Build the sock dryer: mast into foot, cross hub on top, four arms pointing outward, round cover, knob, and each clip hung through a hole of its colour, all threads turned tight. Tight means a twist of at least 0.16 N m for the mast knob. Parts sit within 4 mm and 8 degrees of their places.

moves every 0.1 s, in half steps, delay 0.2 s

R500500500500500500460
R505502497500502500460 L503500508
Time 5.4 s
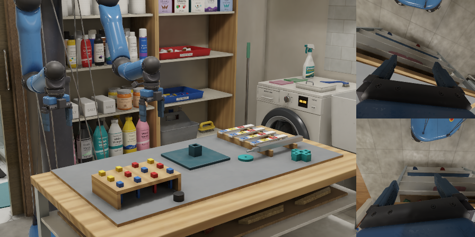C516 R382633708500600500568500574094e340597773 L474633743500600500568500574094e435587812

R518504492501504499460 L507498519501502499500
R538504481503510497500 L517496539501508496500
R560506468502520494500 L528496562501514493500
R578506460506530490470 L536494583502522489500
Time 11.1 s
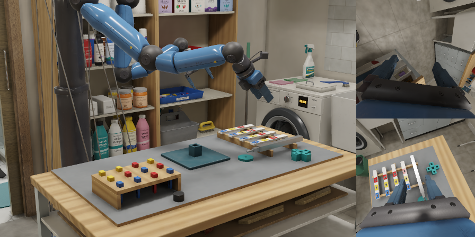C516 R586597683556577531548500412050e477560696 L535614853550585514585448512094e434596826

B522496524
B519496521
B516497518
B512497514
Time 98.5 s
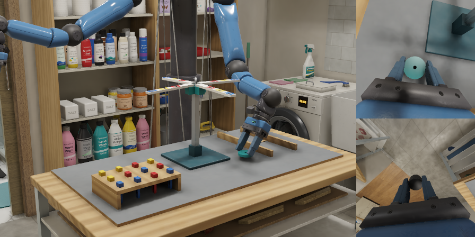C516 R317588705481597482598520503033e387545769 L563644670454582467442500581052e566584764

L478398494504504498500
L474398490503502500500
L472398489499502504500
L471398488496502507500
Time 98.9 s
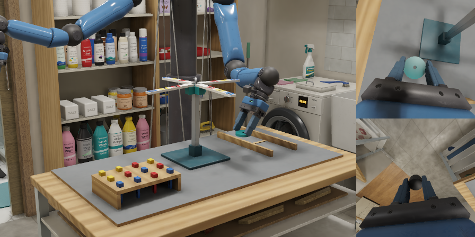C516 R317588706481597482598520503033e387545769 L560626669454584469443499582052e565584764

L468398488494500510500
L465398491492498512500
L461398492489498512500
L457400494488496513500
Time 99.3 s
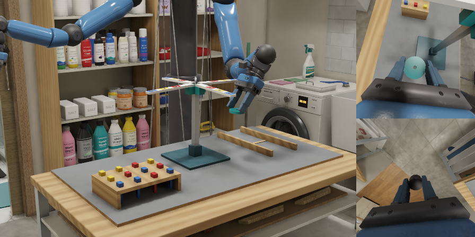C516 R317588705481597482598520503033e387545769 L553601666450580467443499582052e564582759

L450402496489496512500
L445408499491496508500
L434420505493498505500
L423434515499498501500
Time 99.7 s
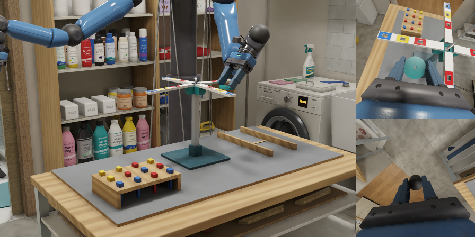C516 R317588706481597482598520503033e387545769 L543579665445573459441501581052e563580756

L419454519505500494500
L422480525511502488500
L433500524512502487500
L449516519511502488500
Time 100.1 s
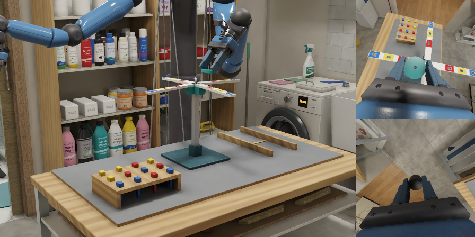C516 R317588706481597482598520503033e387545769 L526567669447574459440501580052e556578752

L467520513509502490500
L484518509
L493512505503502497500
hold
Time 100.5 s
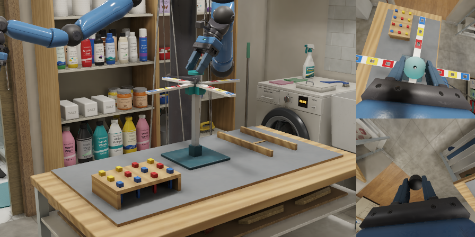C516 R317588706481597482598520503033e387545769 L516570672453581466441500581052e549577750

L501500501500500500500
hold
hold
hold
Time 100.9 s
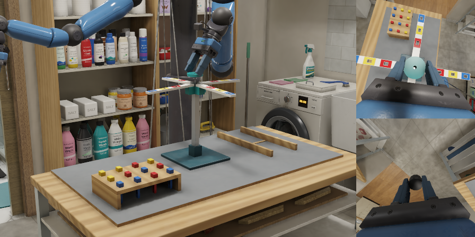C516 R318588705481597482598520503033e387545769 L516572673454582467442500581052e548577751

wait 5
L503498500
hold
hold
hold
L501502501
L501504501
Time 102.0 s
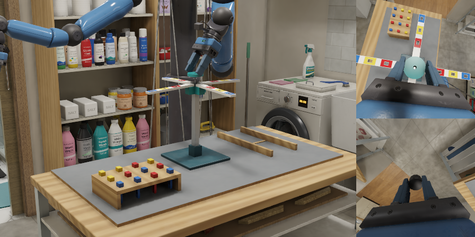C516 R317588706481597482598520503033e387545769 L516571673453582467442500581052e548577751

L501508501
L501510501
L501510501
L501510501
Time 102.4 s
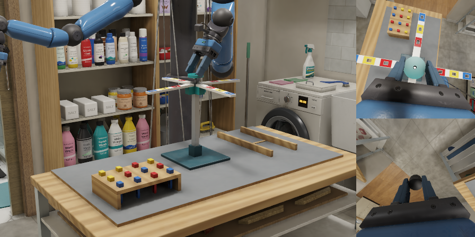C516 R317588706481597482598520503033e387545769 L516573673454582467442500581052e549578752

hold
L500502500
hold
hold
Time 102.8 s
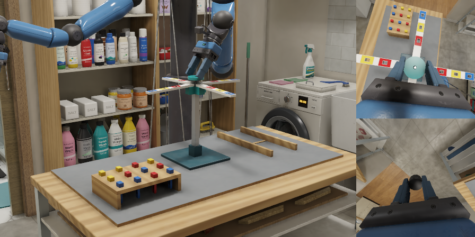C516 R317588706481597482598520503033e387545769 L516575673454582467442500581052e549578753

L499506501
L500514503
L501518501
L501516499500500500532
L500510500
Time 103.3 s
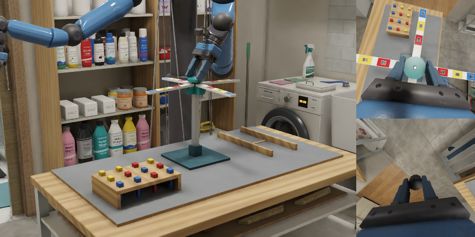C516 R317588705481597482598520503033e387545769 L516577673454582467442500581052e549579754

hold
hold
hold
hold
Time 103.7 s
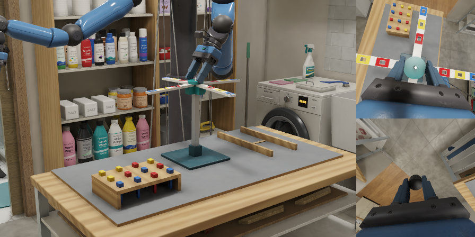C516 R317588706481597482598520503033e387545769 L516579673454582467442500581061e549580755

hold
hold
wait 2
R512498495500498500500 L501488501
R529498488500496500500 L502478504497498500500
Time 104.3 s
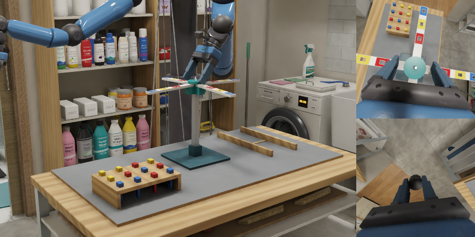C516 R317588706481597482598520503033e387545769 L516579673454582467442500581084e549580755

R554498478501492501500 L504472517492496503500
R579498471501486501500 L506470532486494507500
R596496467500480503500 L509472556481492512500
R603494468500476503500 L508480579480492514500
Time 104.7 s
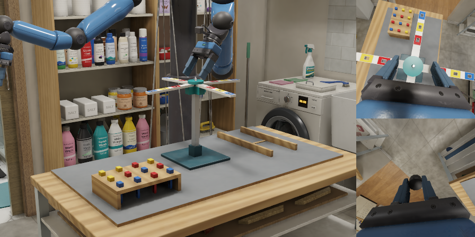C516 R324588703481597482598520506033e391549768 L516575674453581464441502580084e549580755

R606496468503472503500 L507500592487494512500
R606498468502468504500 L504522595495496509500
R606500465502464504500 L507548586504498501500
R604500464503460505500 L513568576514500493500
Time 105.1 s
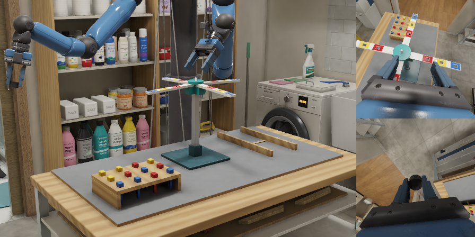C516 R349587694482596479594523527033e402558766 L518572692449570451435506576084e551589772

R604498464505456507500 L521582561520500486500
R605498462505454507500 L528590549523498480500
R605496460505452507500 L536590540523496475500
R605496460505450507500 L542584534518496471500
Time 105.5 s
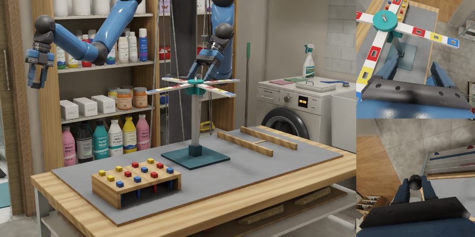C516 R372587687485596476579526555033e414564764 L522587708454578458435503576084e552594791

R602494460505448507500 L542574534514496472500
R601494461506448508500 L536560537510494477500
R602492460506446508500 L523538534505496486500
R604490461506444508500 L510518525501498493500
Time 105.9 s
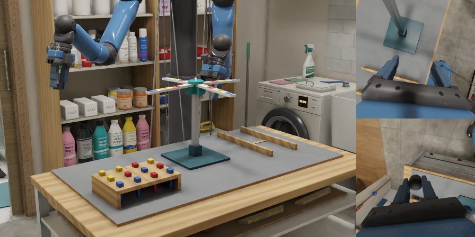C516 R395586677488596475551527582033e424565760 L530605716472590467433506574084e553594801

R604488461506442508500 L502506513
R603490463509442508500
R603488463509442508500 L500500500
R601486467507442507500
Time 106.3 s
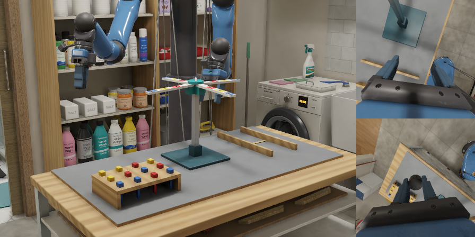C516 R415584670492597476515525596033e433562755 L533609720478592468432509573084e554594808

R602484473507442507500
R603482477507442507500
R605480481507442507500
R607480485507442507500
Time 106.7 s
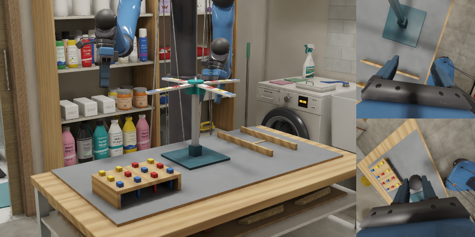C516 R440581662496598481465517592033e443555748 L533609720478592468432509573084e554594808

R607480491507442507500
R607478496509444505500
R606478503509444505500
R607478509507444504500
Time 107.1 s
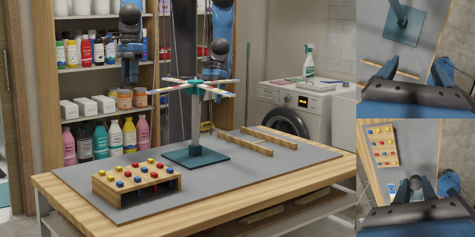C516 R464577659499599486428509569033e455546743 L533609720478592468432509573084e554594808

R606478516507446504500
R605478523509446502500
R604482531509448502500
R603484535506450502500
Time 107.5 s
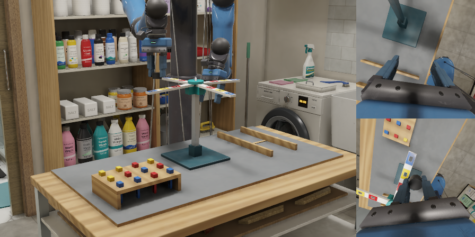C516 R487572661500600492406503533033e467536741 L533609720478592468432509573084e554594808

R593488540506454502500
R580494539507460501500
R563504534506466500500
R547508528503474500500
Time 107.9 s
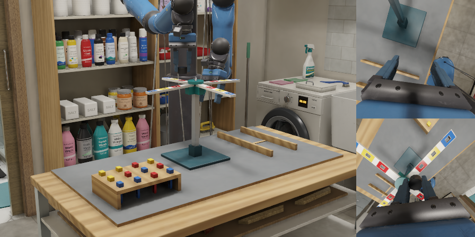C516 R507569668500600497400500501033e479530742 L533609720478592468432509573084e554594808

R528512520503482500500
R512512511501488501500
R504508504
R501502501
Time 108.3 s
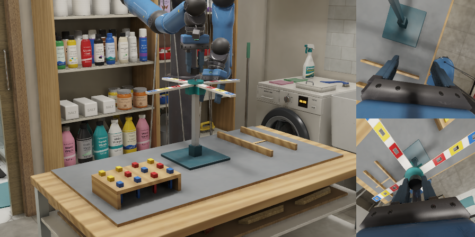C516 R518571674500600500402500480033e484530745 L533609720478592468432509573084e554594808

hold
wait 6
R499500501
hold
hold
